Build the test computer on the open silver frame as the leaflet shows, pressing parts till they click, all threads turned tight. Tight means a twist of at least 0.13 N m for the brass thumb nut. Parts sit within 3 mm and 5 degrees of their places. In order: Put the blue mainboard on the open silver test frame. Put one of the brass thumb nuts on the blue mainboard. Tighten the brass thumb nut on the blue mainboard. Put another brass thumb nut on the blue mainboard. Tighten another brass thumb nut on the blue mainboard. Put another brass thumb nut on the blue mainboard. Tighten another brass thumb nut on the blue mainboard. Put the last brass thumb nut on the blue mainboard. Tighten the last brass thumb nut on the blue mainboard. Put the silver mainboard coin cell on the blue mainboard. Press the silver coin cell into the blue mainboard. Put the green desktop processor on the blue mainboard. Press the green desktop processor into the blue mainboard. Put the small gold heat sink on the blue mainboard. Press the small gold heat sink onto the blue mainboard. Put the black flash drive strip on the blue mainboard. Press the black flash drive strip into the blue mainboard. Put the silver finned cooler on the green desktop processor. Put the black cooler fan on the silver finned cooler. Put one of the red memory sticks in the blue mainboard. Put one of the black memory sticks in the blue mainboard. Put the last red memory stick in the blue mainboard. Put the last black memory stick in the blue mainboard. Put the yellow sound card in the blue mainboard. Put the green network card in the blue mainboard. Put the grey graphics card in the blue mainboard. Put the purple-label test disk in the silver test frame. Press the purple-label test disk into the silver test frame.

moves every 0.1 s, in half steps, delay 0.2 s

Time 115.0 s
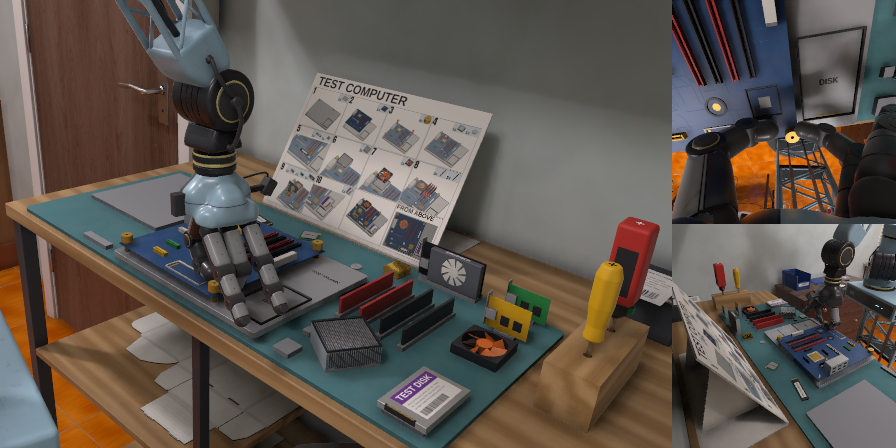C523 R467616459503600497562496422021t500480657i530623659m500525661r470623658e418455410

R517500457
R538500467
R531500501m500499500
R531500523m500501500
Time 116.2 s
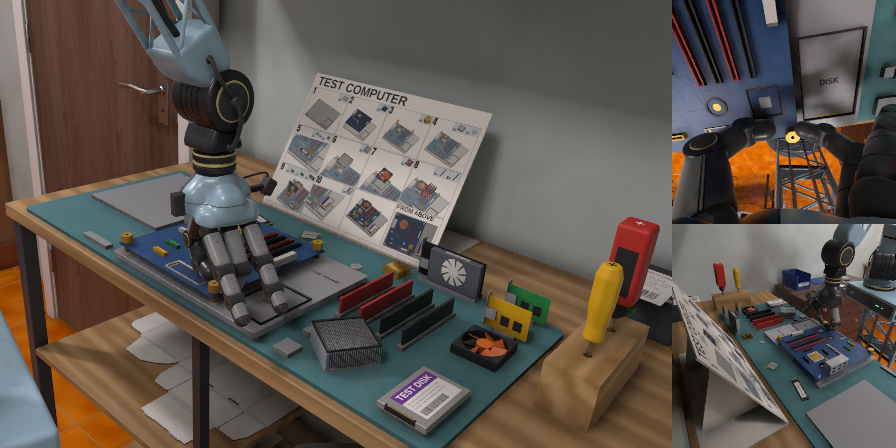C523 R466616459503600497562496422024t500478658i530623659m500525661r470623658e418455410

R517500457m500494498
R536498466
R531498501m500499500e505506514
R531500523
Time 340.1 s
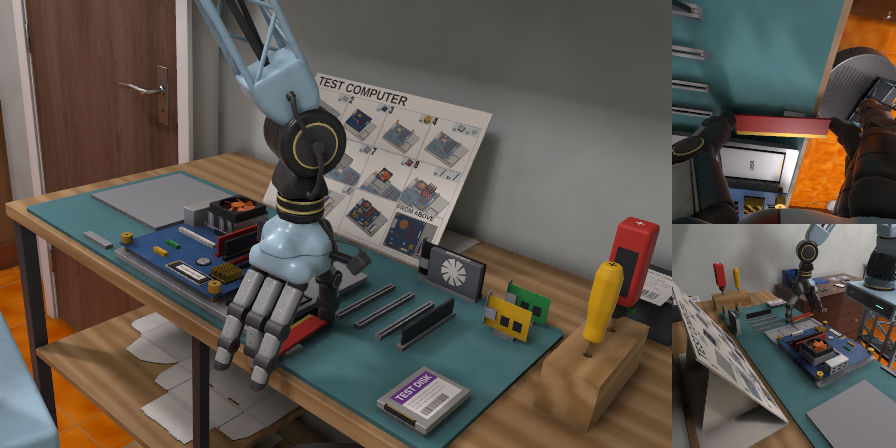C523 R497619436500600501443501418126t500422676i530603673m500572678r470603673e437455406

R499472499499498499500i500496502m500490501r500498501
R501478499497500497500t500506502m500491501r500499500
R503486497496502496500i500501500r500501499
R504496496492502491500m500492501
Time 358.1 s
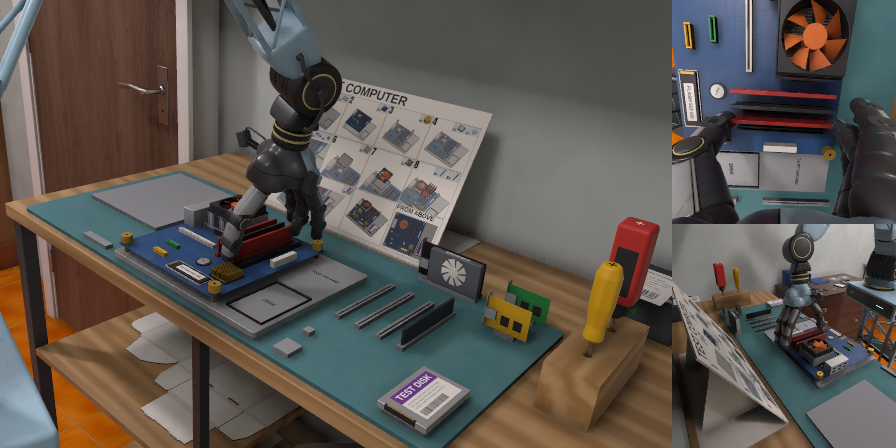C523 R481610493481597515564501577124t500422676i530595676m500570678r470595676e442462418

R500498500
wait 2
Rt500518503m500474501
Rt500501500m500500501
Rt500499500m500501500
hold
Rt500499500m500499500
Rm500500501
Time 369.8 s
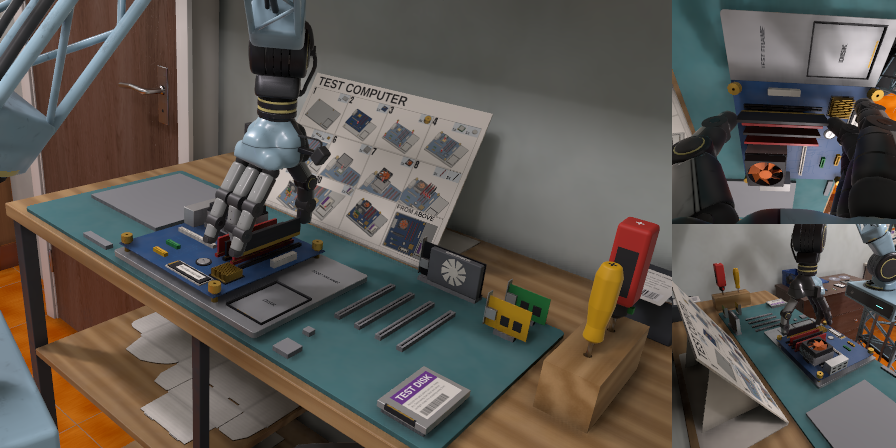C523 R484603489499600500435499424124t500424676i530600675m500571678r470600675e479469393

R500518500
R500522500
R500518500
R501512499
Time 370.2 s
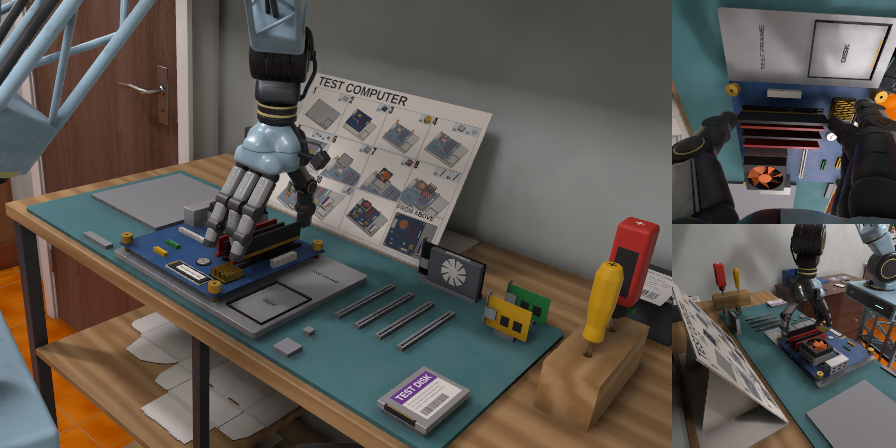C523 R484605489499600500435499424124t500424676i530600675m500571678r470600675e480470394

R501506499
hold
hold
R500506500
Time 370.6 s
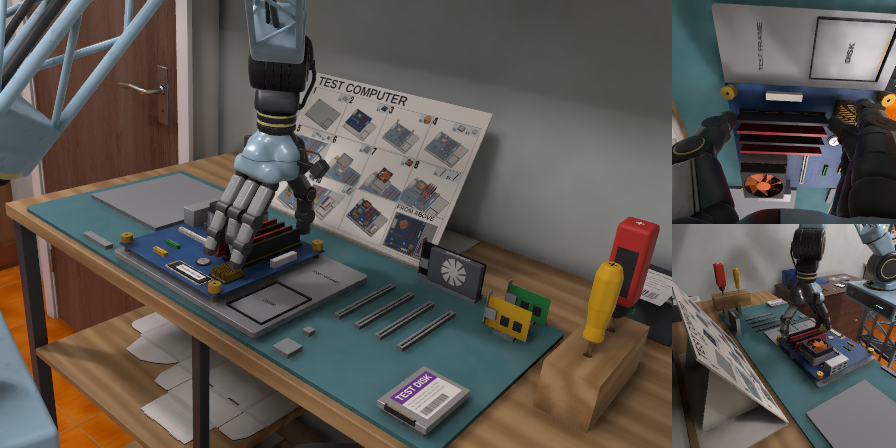C523 R484608489499600500435500424124t500424676i530600675m500571678r470600675e481471395

R500512500
R501516499
R501520499
R501520499
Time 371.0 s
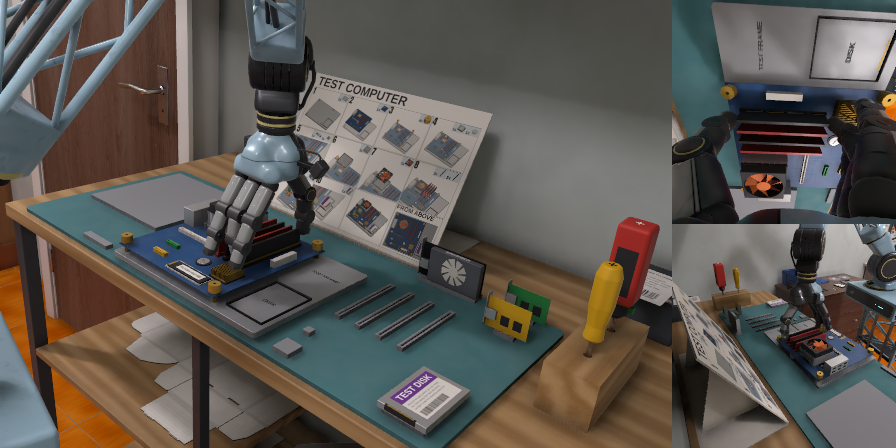C523 R484608489499600500435500424124t500424676i530600675m500571678r470600675e481471396

R500520500
hold
R500518500500500500500
R500514500
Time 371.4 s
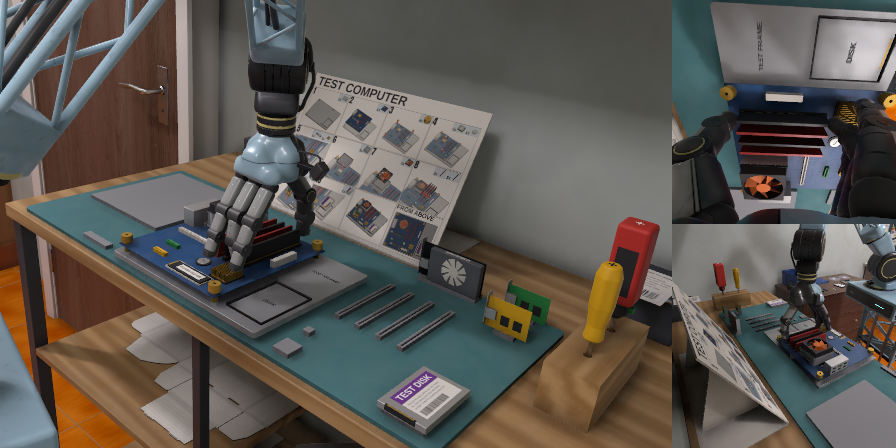C523 R484609489499600500435500424124t500424676i530600675m500571678r470600675e481471396

R500508500
R500502500
R500498500
hold
hold
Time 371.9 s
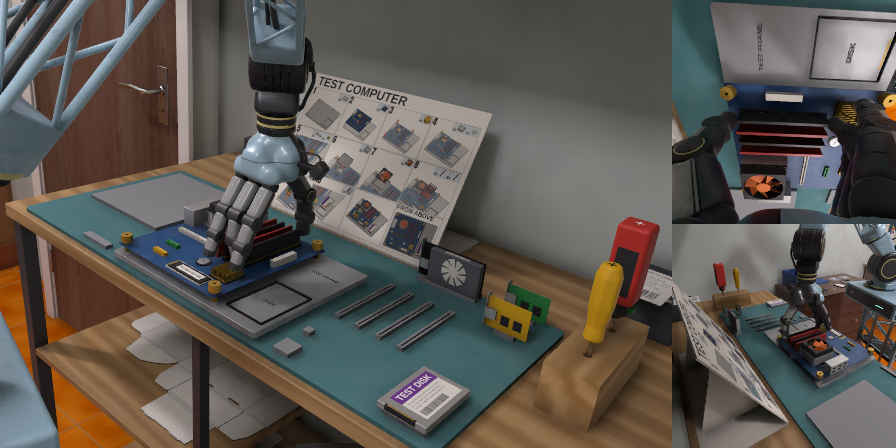C523 R484608489499600500435500424124t500424676i530600675m500571678r470600675e481471396

Rt500526502m500459499
Rt500509501m500486501
R501498501t500499500m500500501
Rm500501500
Rt500499500
Rt500499500m500499500
Rt500497501m500501501
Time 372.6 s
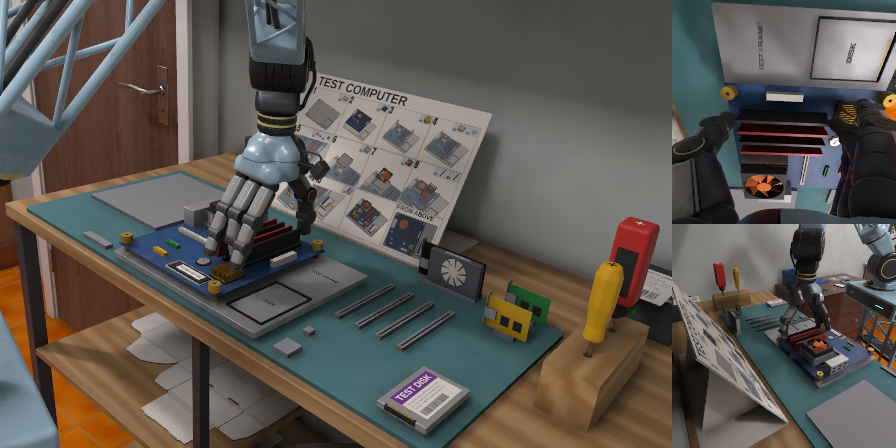C523 R484608489499600500435500424129t500422676i530600675m500575678r470600675e481471395

Rt500493501i500508495m500507501r500508495
Rt500494500i500514491m500508500r500514491
Ri500519487m500505500r500519487
Rt500500499i500515490r500515490
Ri500511491r500511491
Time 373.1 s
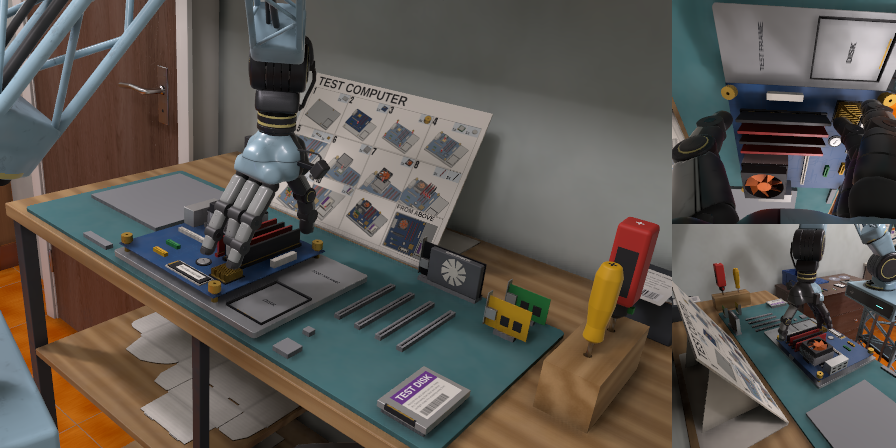C523 R484608490499600500435500424142t500416676i530609669m500581678r470609669e481471395

Ri500506494m500499500r500506494
Ri500504496r500504496
Ri500505496r500505496
hold
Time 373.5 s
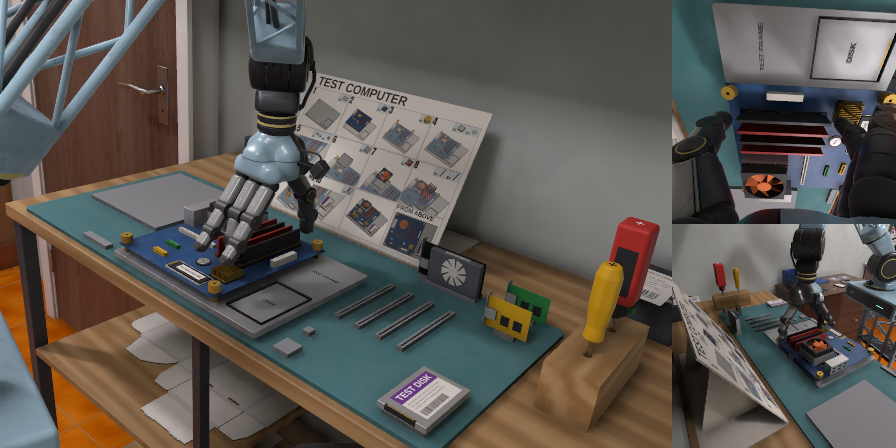C523 R484608490499600500435500424142t500416676i530619662m500582678r470619662e481471395

Ri500505496r500505496
R500496500t500502501m500499500
R500486500t500505501m500496500
R501476499t500509500m500492499
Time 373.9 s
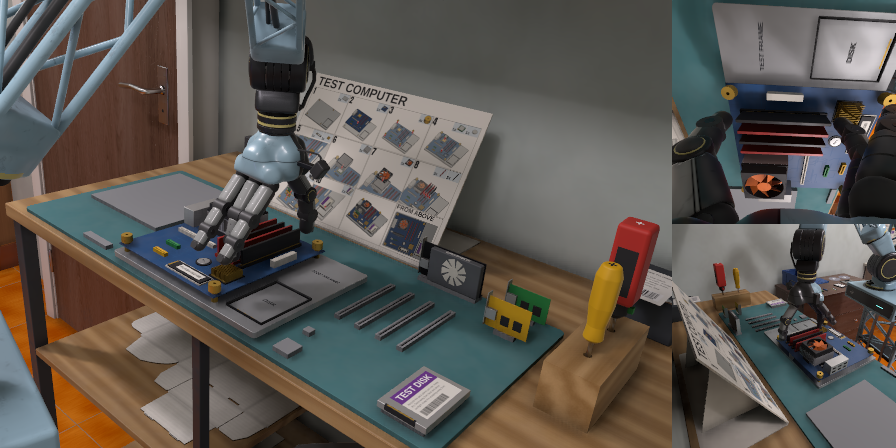C523 R484608489499600500435500424141t500416676i530624658m500581678r470624658e481471395

R511472495500506500500t500511500m500490500
R523474489500512500500t500509500m500490500
R547482480500524500500t500507500m500490500
R573490469500536500500t500505500m500489500
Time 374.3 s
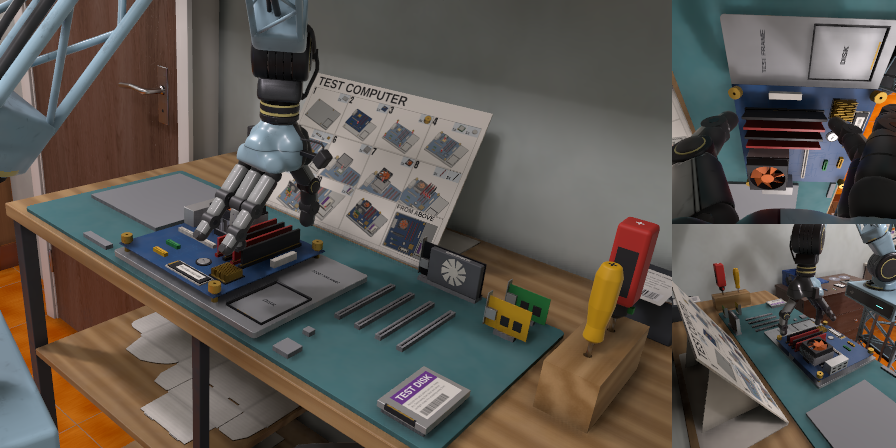C523 R485603489500600500433500426123t500426676i530623659m500572678r470623659e479469393

R596496462500546500500t500506500m500489500
R607498456500552500500t500507500m500488500
R610498453500556500500t500508500m500490500
R610498453500556500500t500508500m500495500
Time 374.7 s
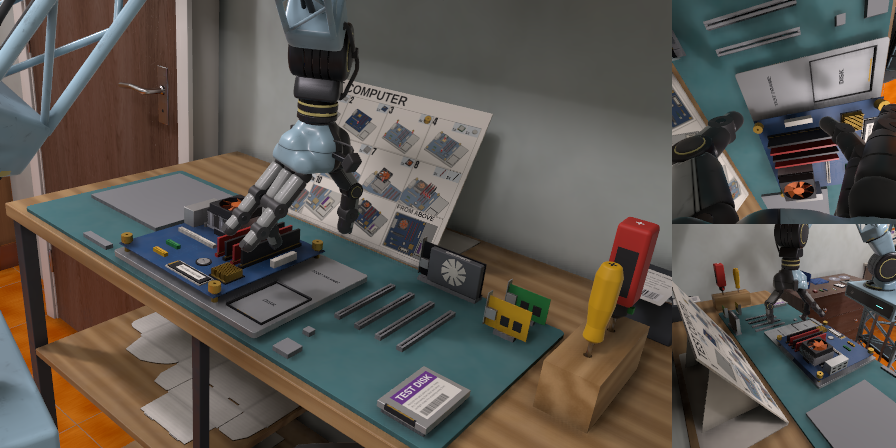C523 R502601482500600500415500448104t500432676i530623659m500559678r470623659e479468388

R612498455499554499500t500509500m500497500
R612498455499554499500t500509500
R610498453499554499500t500499500m500495500
R609498455500554500500t500508500i500499501m500480498r500499501
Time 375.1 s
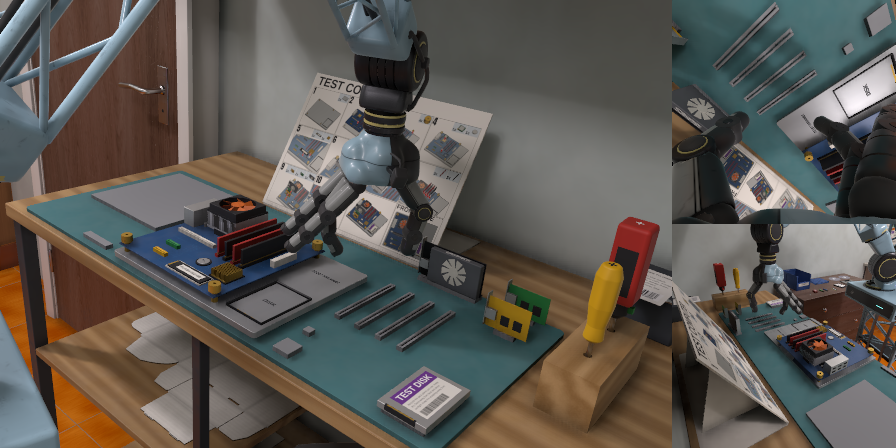C523 R526601472500600500401500487088t500441676i530623659m500552678r470623659e482469384

R610498456500554500500t500499499i500502498m500499500r500502498
R609498455499554499500t500503499m500505500
R604498456499552499500t500503500m500509501
R594500460500548497500t500502500i500503497m500505500r500503497
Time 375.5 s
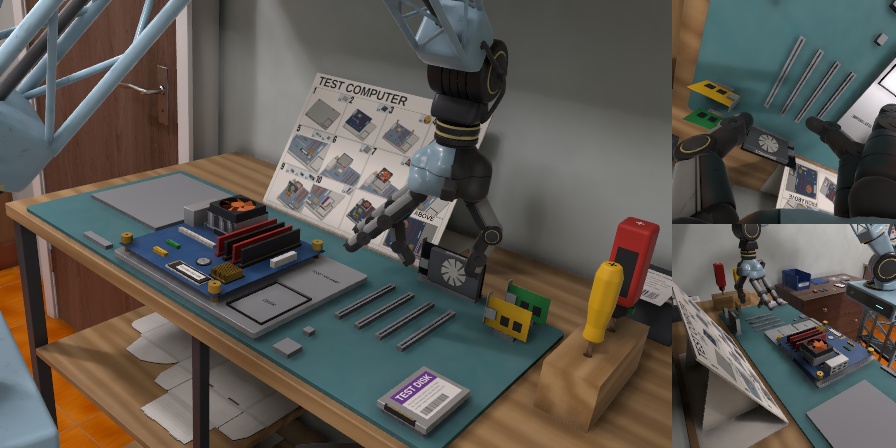C523 R550600462499600500404499528074t500445676i530623659m500543678r470622659e488473382

R579500467500538497500t500502500
R559498475499530499500
R540498484499520499500
R524500491500512497500
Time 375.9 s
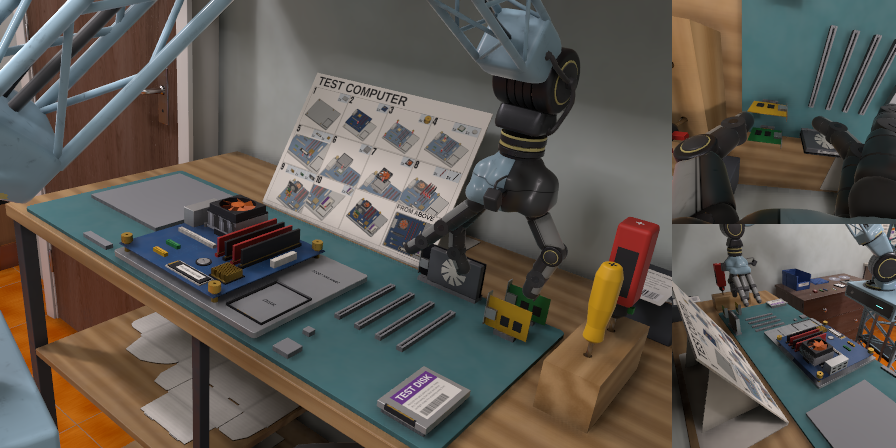C523 R569600454499600500418499558080t500447676i530622659m500550678r470622659e494478382

R511500495
hold
R500500500500500500500
hold
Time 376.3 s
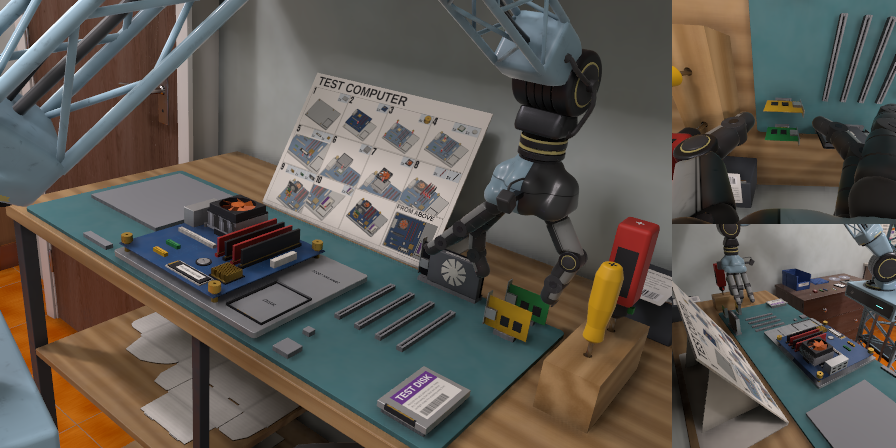C523 R573600452500600500423500564080t500447676i530622659m500550678r470622659e496480383

hold
R499508501
R499518501
R499528501
R500532503
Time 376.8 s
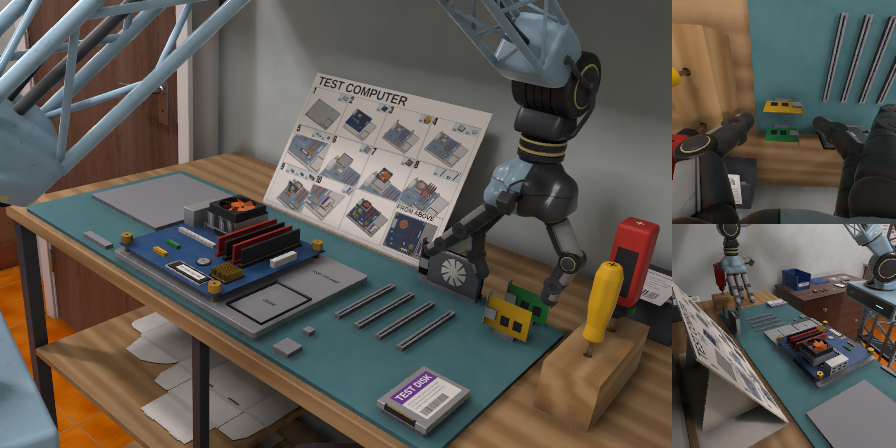C523 R573601452500600500424500564080t500447676i530622659m500550678r470622659e496480383

R500534500
R500534500
R500526500
R499516501
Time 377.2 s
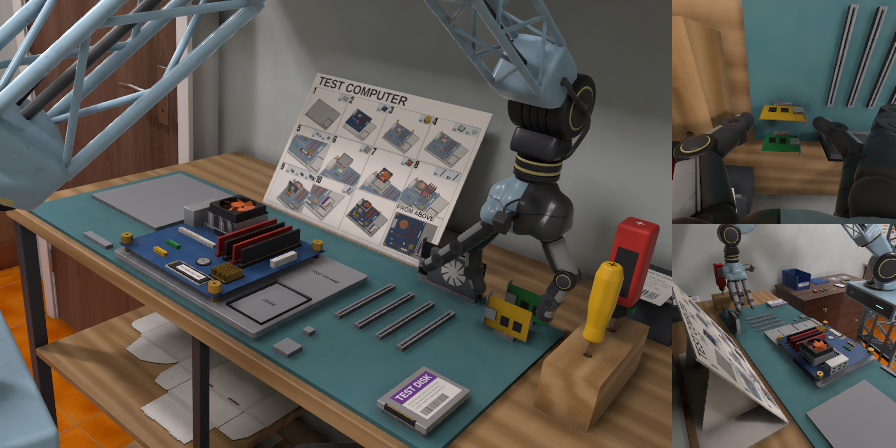C523 R573608452500600500424500564080t500447676i530622659m500550678r470622659e498482384

R499508499
hold
hold
hold
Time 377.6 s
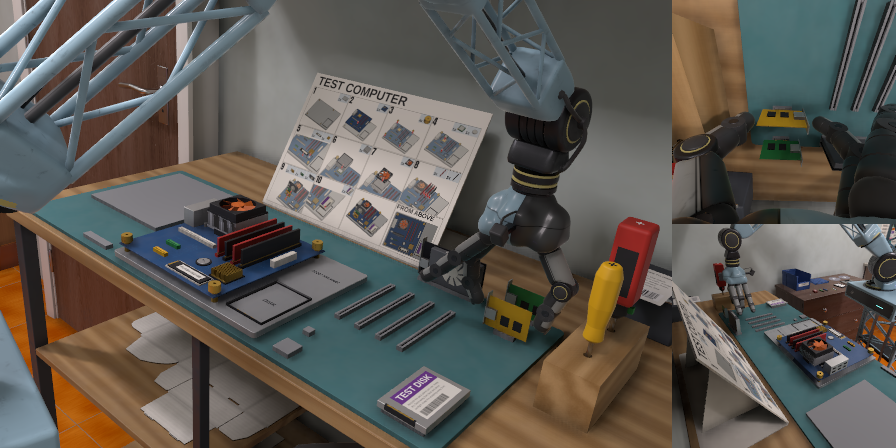C523 R573611452500600500424500564080t500447676i530622659m500550678r470622659e500484384

Rt500502500i500502498m500498500r500503498
Rt500505500m500495500
hold
Rt500505500i500503497m500495500
Rt500505500m500495500
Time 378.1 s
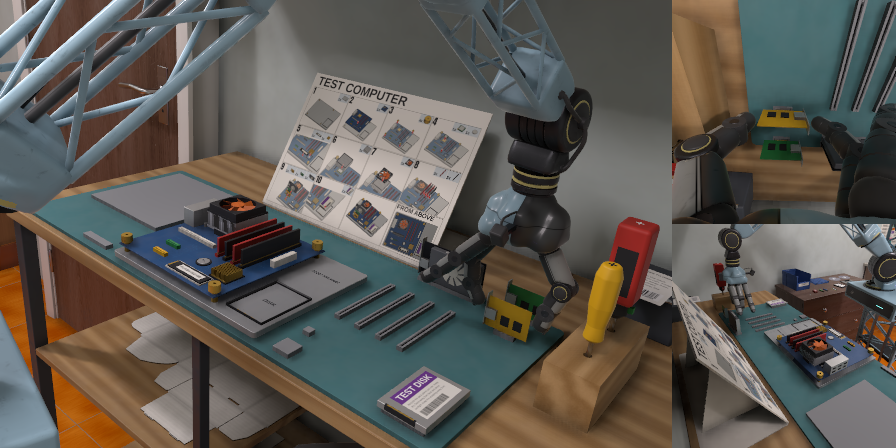C523 R573611452500600500424500564075t500449676i530621660m500548678r470624658e500484384

Rt500505500m500495500
Rt500505500m500495500
Rt500500499m500495500
Rt500510498i500502498m500484497r500497503
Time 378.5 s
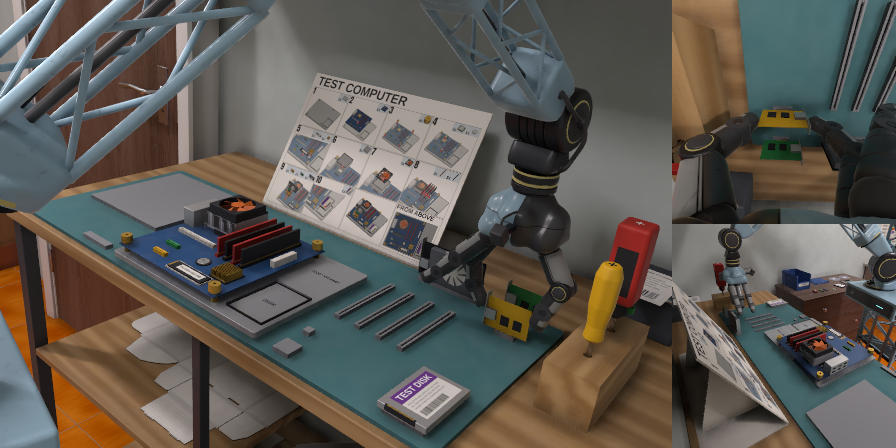C523 R573611452500600500424500564065t500454676i530621661m500542678r470625657e500484384

Rt500522495i500499501m500467491r500493506
Rt500532492i500495504m500455484r500493506
Ri500493505r500492506
Rt500532491i500492506m500455483r500492506
Ri500492506r500492506
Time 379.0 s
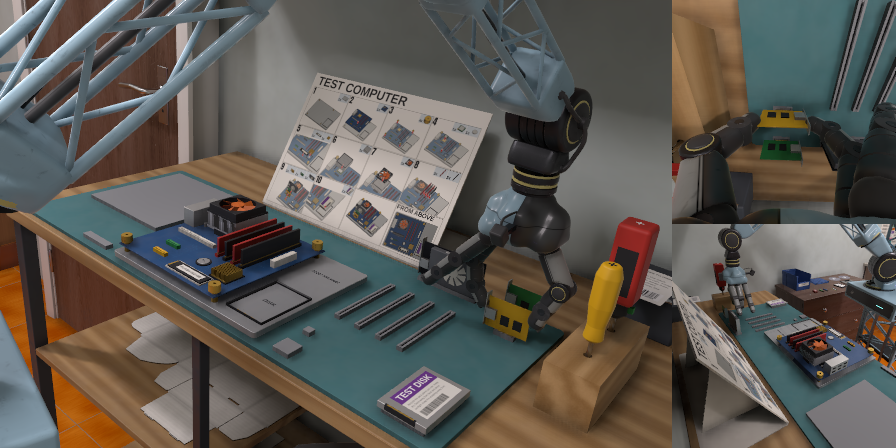C523 R573611452500600500424500564061t500456675i530617664m500540678r470618662e500484384

Ri500492505m500454483r500492505
R500496500i500495503r500492505
R500486500i500499501r500492505
R499474501i500496502r500492505
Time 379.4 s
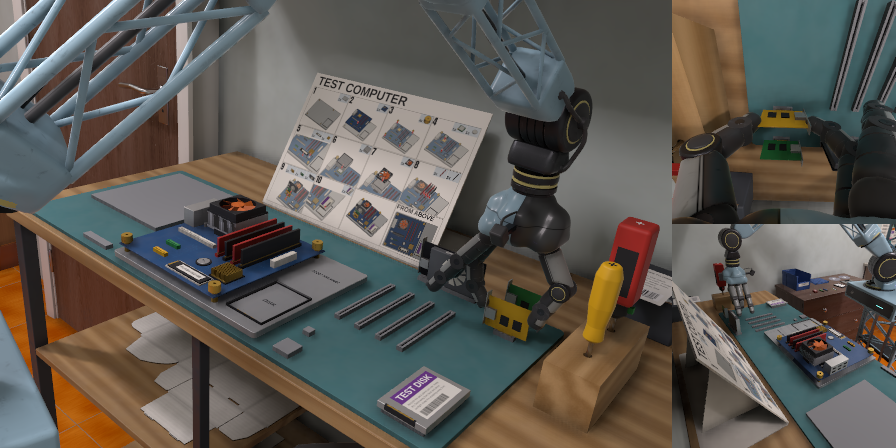C523 R573611452500600500424500564060t500457675i530607671m500540678r470609669e500484384

R491464503i500496502r500492504
R477460505i500498501r500495502
R450466511499500501500i500497501r500497501
R423476518i500497502r500496501
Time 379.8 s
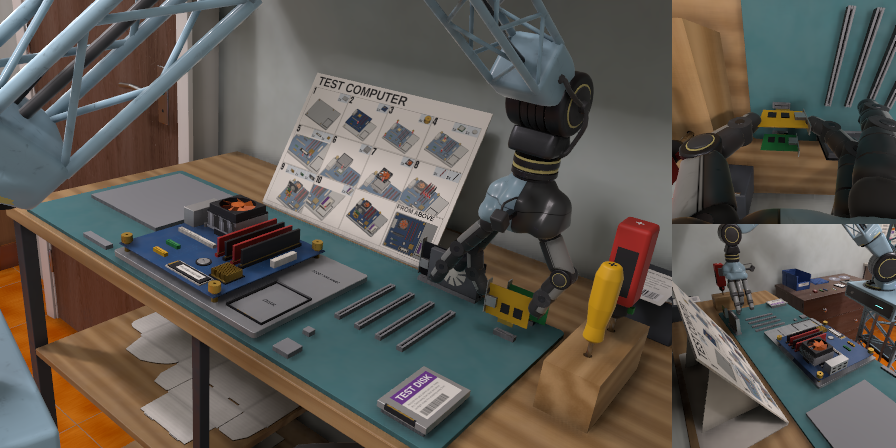C523 R572605453500600500423500564060t500457675i530603673m500540678r470599675e497482384

R399484524
R388484527i500497501
R383484528i500499500e442458500
R382486529
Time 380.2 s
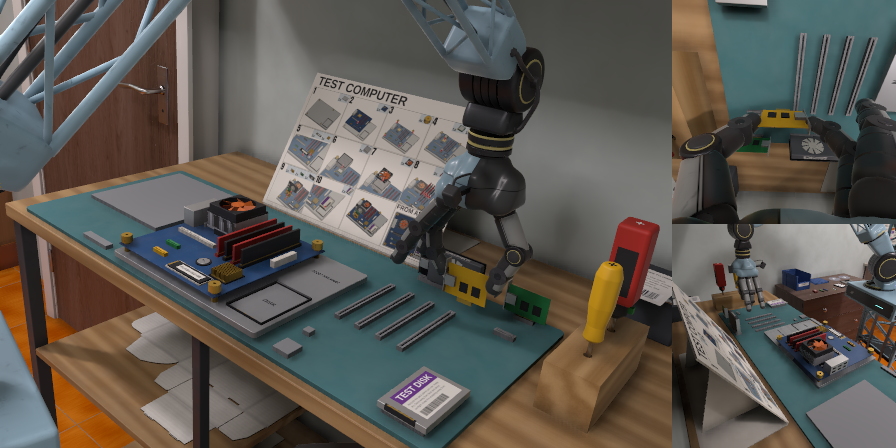C523 R554601457500600500424500564060t500457675i530600675m500540678r470594676e488473384

R383486528i500498501
R382486527
R382486529
R383486528
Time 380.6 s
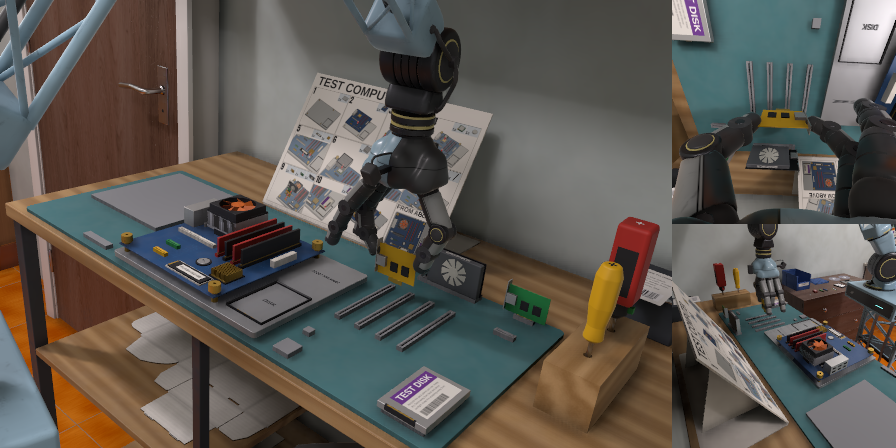C523 R529598463501600500424501564060t500457675i530598675m500540678r470594676e474464385

R383484528
R383484528
R383486528
R382486527
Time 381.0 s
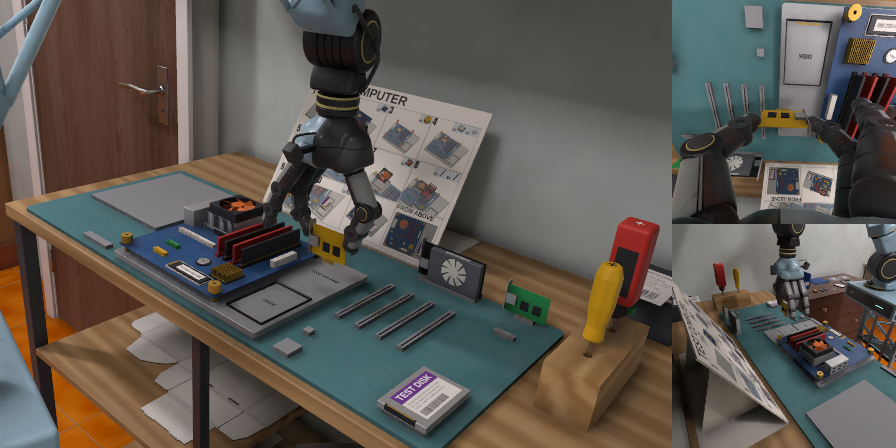C523 R504595469501600500424501564060t500457675i530597676m500540678r470594676e461458387

R382486527
R383486528
R382486529
R383484528
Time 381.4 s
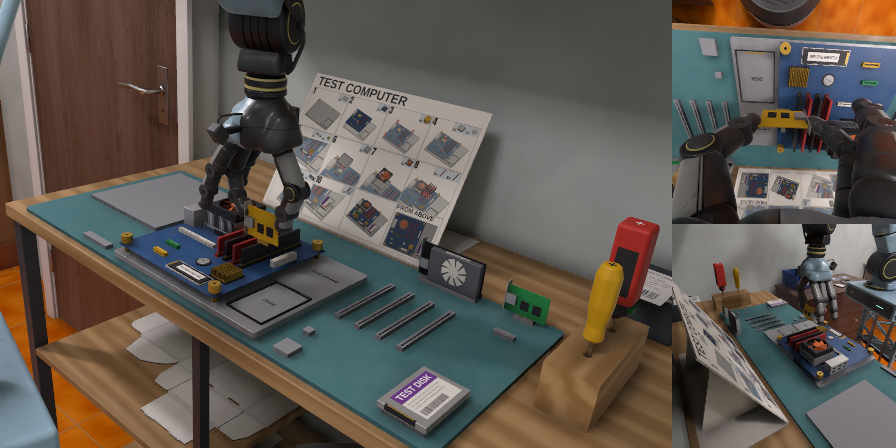C523 R478592475501600500424501565060t500457675i530597676m500540678r470594676e448453388

R386486525
R393490527
R409504523
R429518518
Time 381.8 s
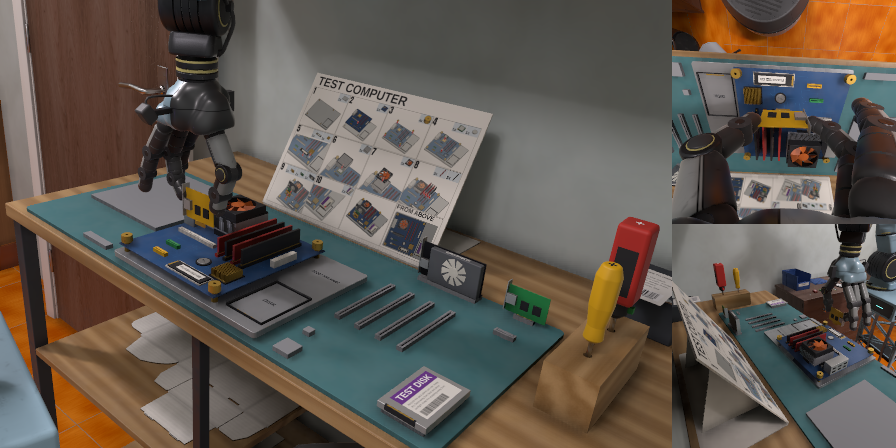C523 R453589481501600500424501565060t500457675i530597676m500540678r470594676e439451389

R454536510
R474546505
R489540503
R496526501
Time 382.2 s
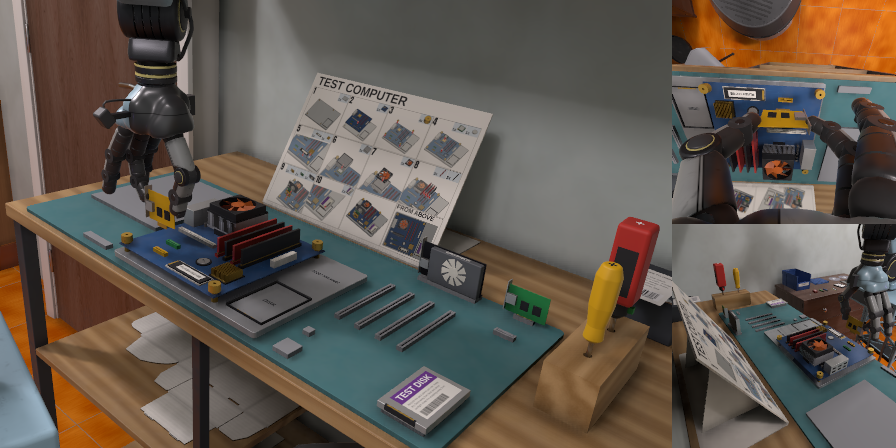C523 R440594485501600499424501564060t500457675i530597676m500540678r470594676e438452394

R500512500
hold
hold
hold
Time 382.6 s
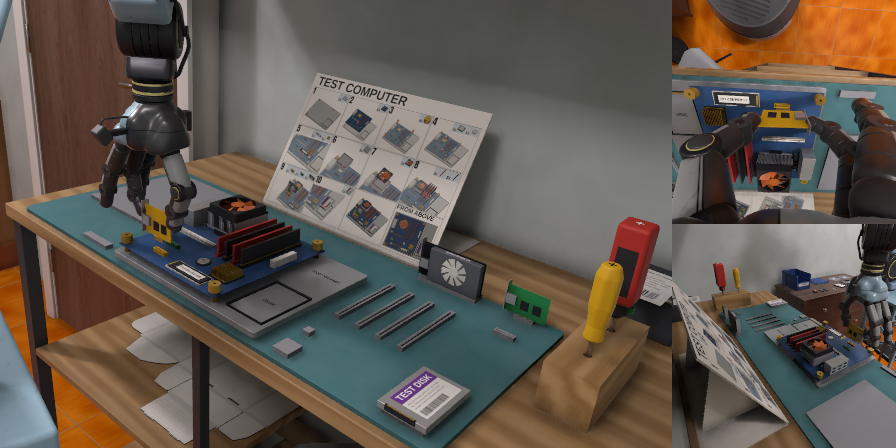C523 R439599485500600499424500564060t500457675i530597676m500540678r470594676e440454398

R501504499503500503500
R504512496504500502500
R504520496504500502500
R500524500
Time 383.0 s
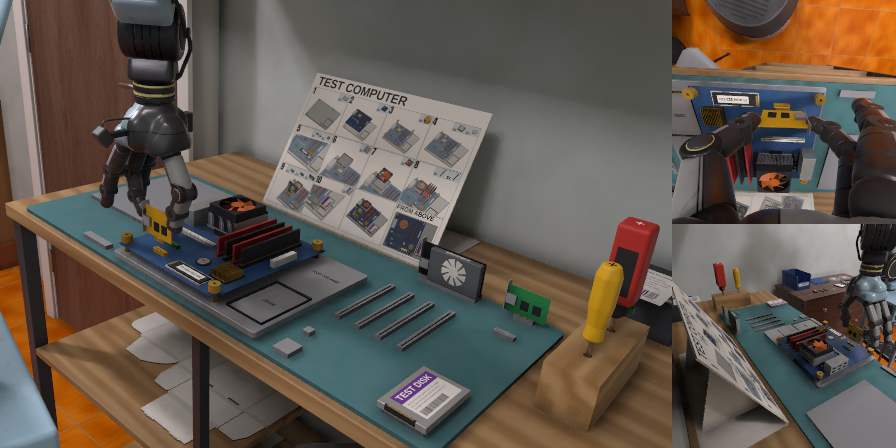C523 R439600485499600501424499565060t500457675i530597676m500540678r470594676e441454398

R501520501
R501514499
hold
hold
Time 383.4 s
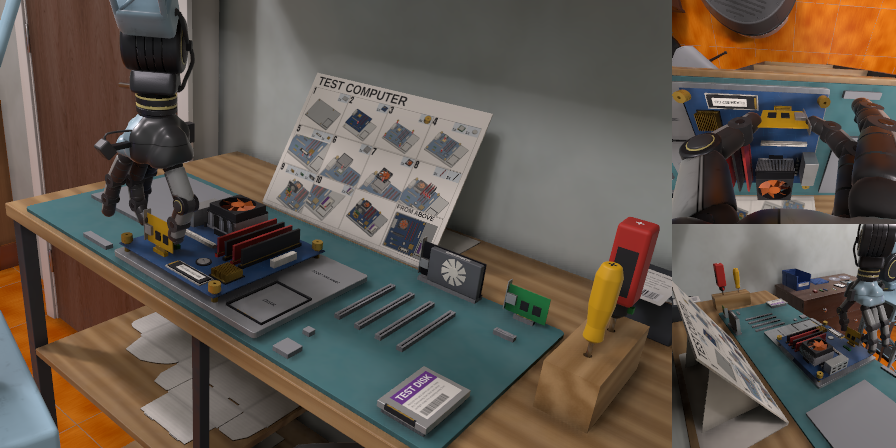C523 R439604485499600502424498564060t500457675i530597676m500540678r470594676e443455399

R500508500
hold
hold
R501510499
R501514499
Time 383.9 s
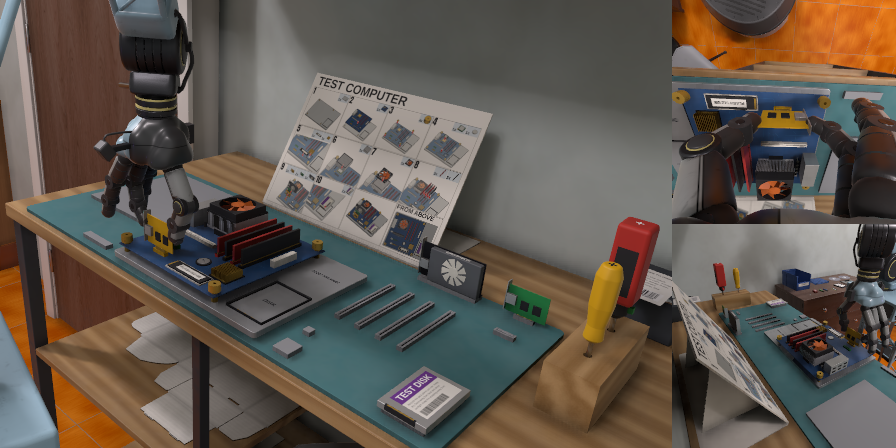C523 R439604485499600502424498564060t500457675i530597676m500540678r470594676e443455400

hold
R499516499
R499514499
hold
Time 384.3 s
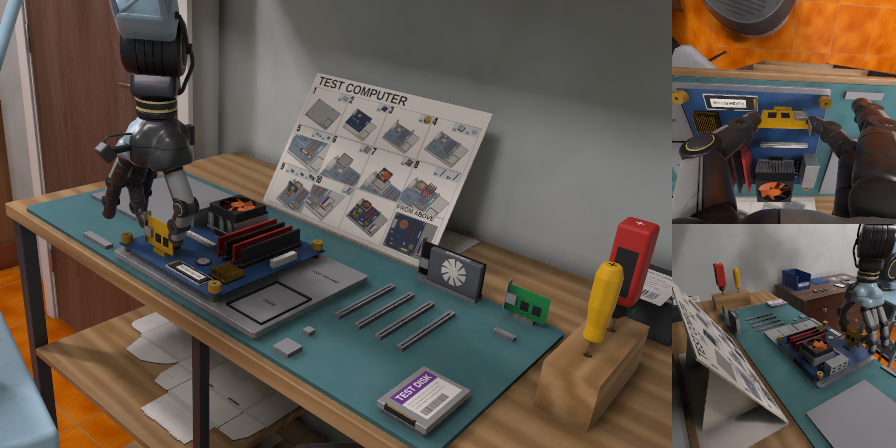C523 R440605485499600502424497564060t500457675i530597676m500541678r470594676e443455400

hold
hold
R501508499
R501504499
R499502499
R499498499
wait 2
Rt500523495i500499500m500464489
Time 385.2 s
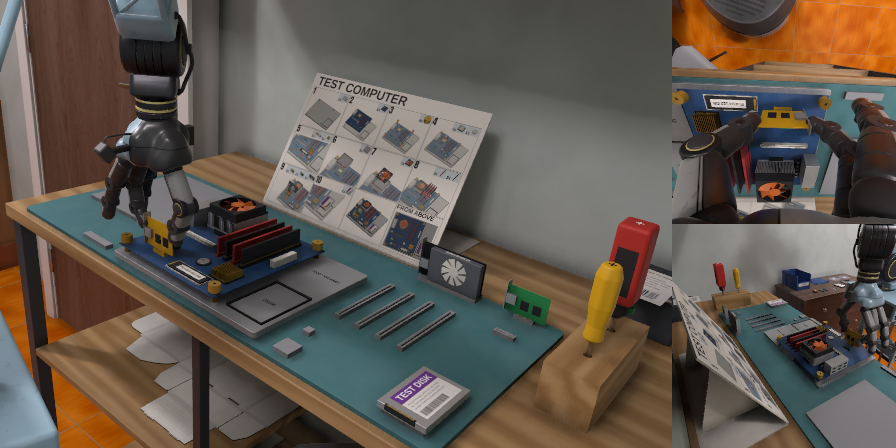C523 R439605485499600502424498564060t500457675i530597676m500541678r470594676e443455400

Rt500508499m500487498
R501498499t500499500i500501500m500500501
Ri500501500m500501500
Rt500499500
R500500500m500500499
Rt500497500i500503498m500502500r500504498
Rt500493500i500511494m500506500r500512494
Rt500492500i500516490m500506500r500516491
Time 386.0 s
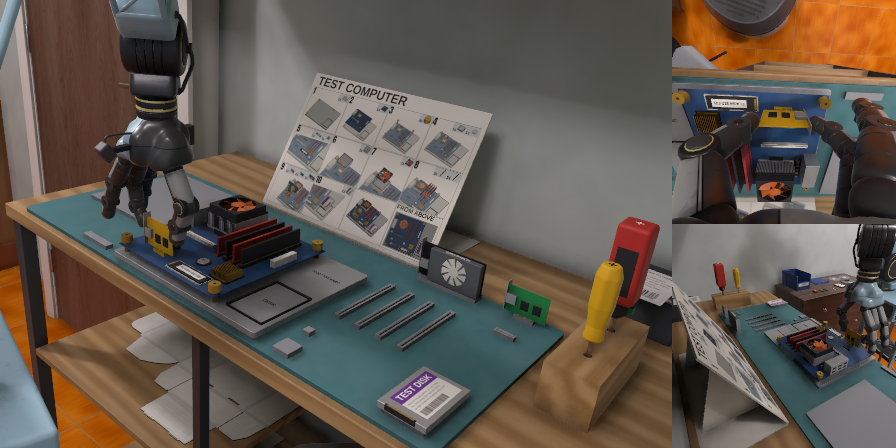C523 R439604485499600502424498564066t500455675i530597676m500544678r470594676e443455400

Rt500495501i500519487m500504500r500521488
Rt500499501i500515489r500514491
Ri500512491r500511492
Rt500501500i500507494r500507494
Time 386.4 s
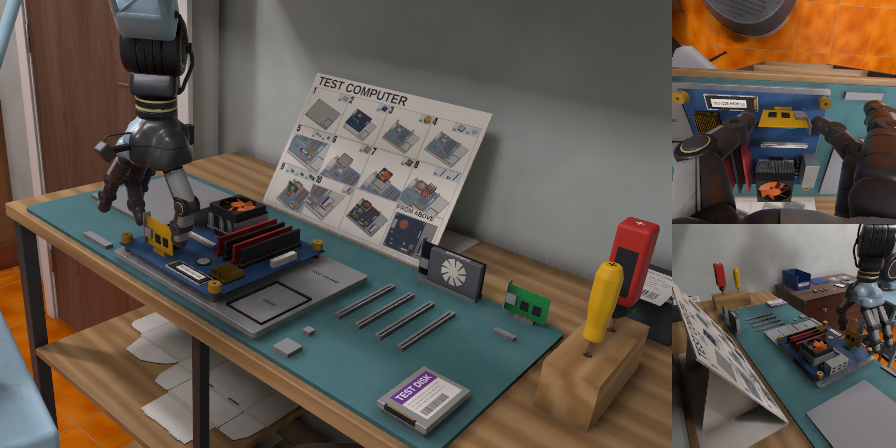C523 R439604485499600502424498564078t500448675i530612667m500549678r470610668e443455400

Ri500504497r500507495
Ri500502498
R500498500
hold
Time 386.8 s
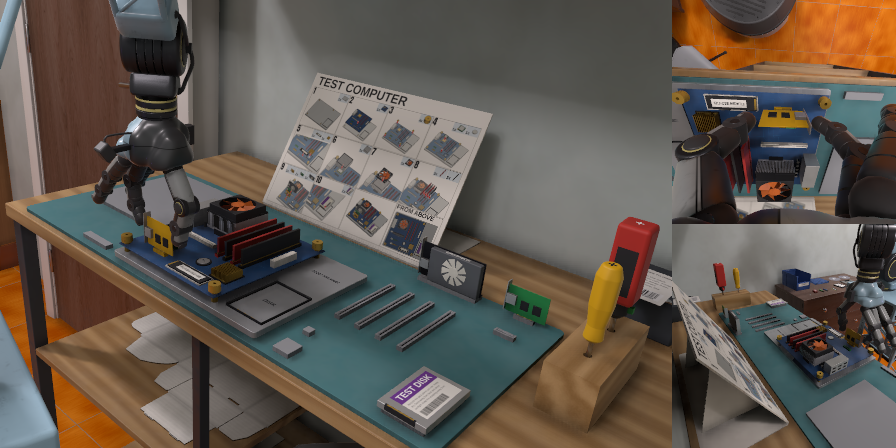C523 R439604485499600502424498564077t500449676i530623658m500549678r470623658e443455400

Rr500502498
Ri500503497r500502498
R500498500i500503497
R500488500
R501474499i500503497
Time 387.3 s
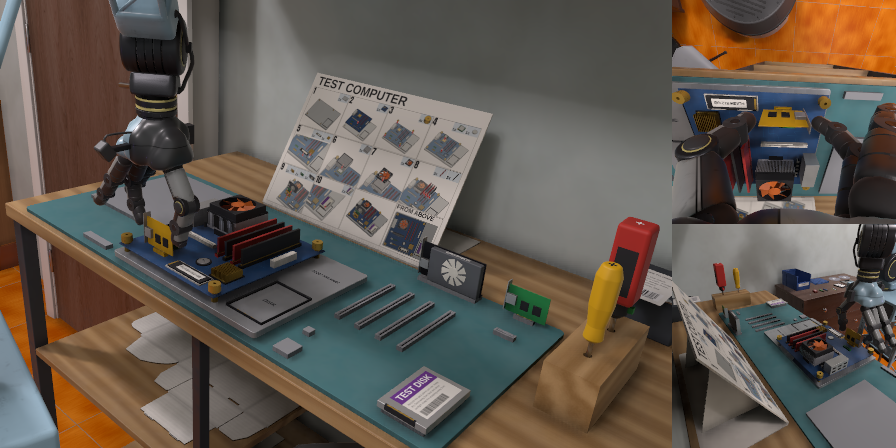C523 R439604485499600502424498564077t500449676i530620661m500549678r470623659e443455400

R507464499i500503497r500503497
R517460498t500498500i500503497m500501500
R544470494i500503497
R570486489
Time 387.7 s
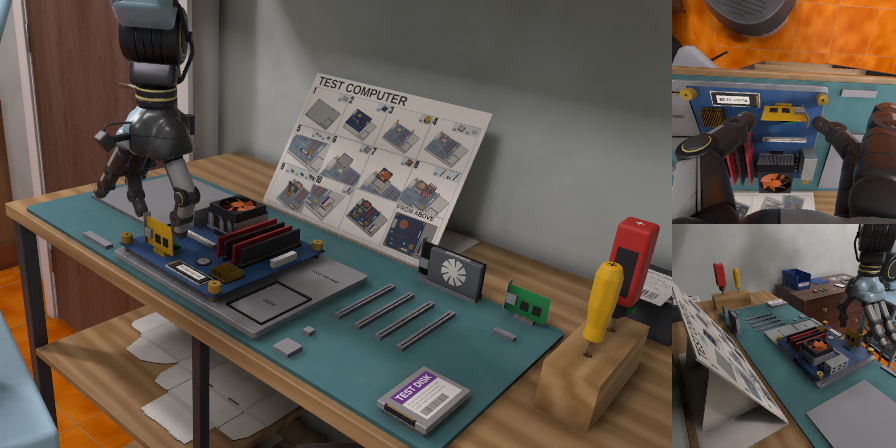C523 R440599485499600502423498564077t500449676i530618663m500549678r470623659e440453396

R595498487
R612504487m500501500
R618504485499500499500
R619506483
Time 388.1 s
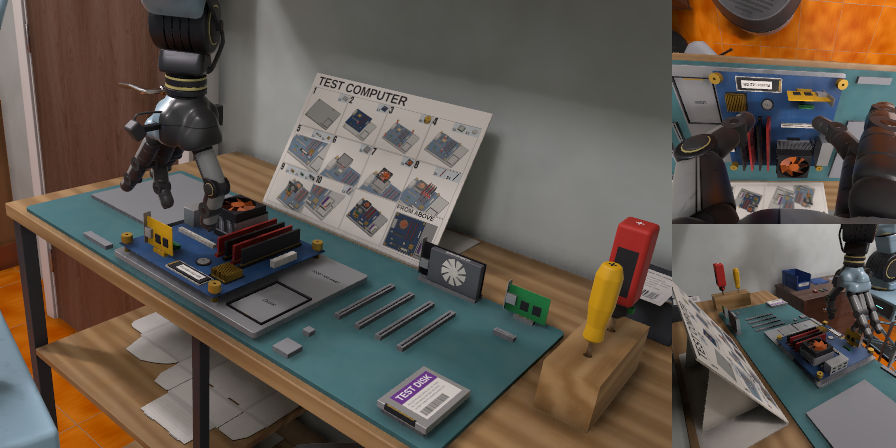C523 R454595483498600502423497564079t500448676i530616665m500550678r470622659e443453392

R618506482e554516493
R619506483
R619504483i500506495
R616504483497500497500
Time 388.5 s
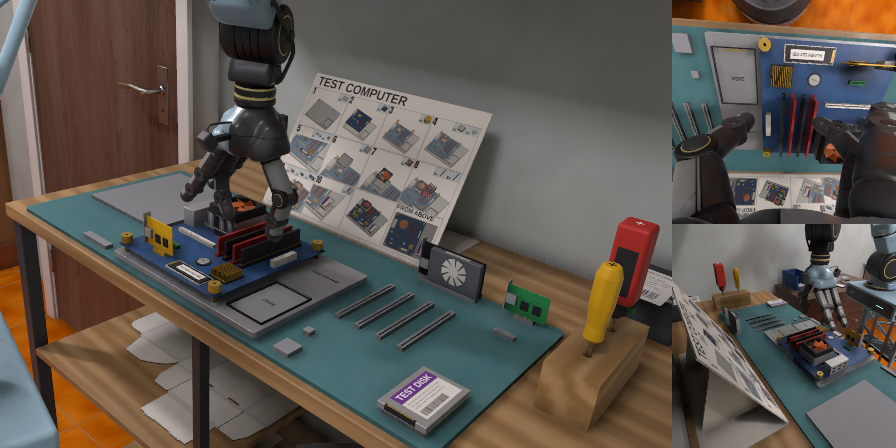C523 R479596479498600502423498564080t500447676i530616665m500550678r470622659e453456391

R615504485
R618506485i500505496
R618506485i500505496
R618506482i500505496
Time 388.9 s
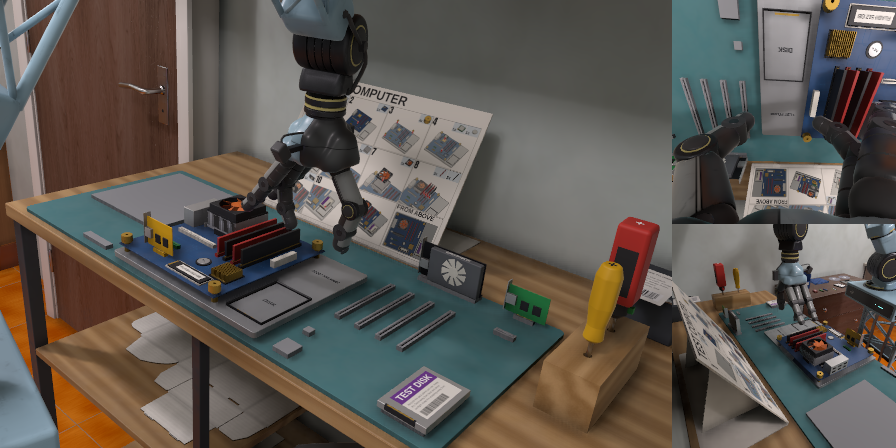C523 R505597475499600500423499564080t500447676i530618663m500550678r470622659e465461390

R616504483i500504496
R618504485
R618506485i500503497
R616506483i500505496
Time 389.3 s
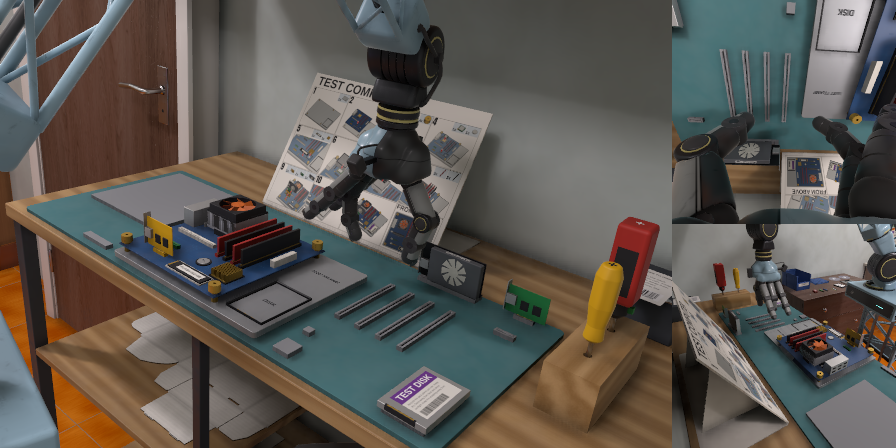C523 R530598472498600500423499564080t500447676i530623659m500550678r470622659e478467389

R616506483500500497500
R616506483i500503497
R609506485
R599504488
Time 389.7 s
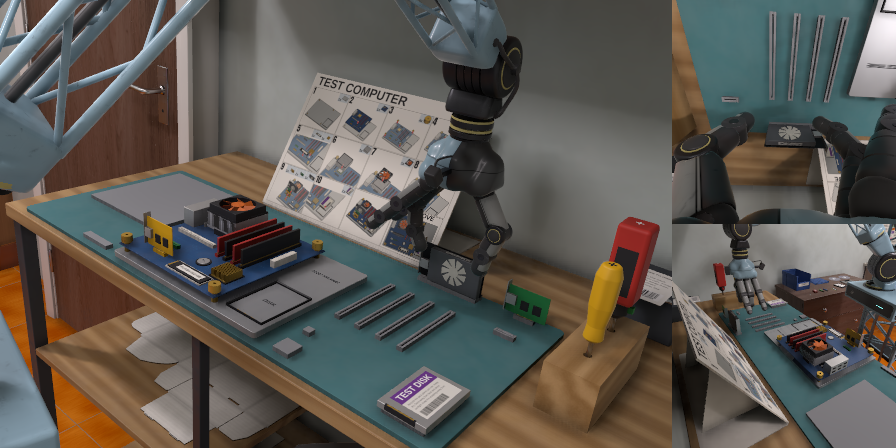C523 R556600468499600500423499564080t500447676i530624657m500550678r470622659e491477389

R582502491499500496500
R564502492
R541502494
R526502495
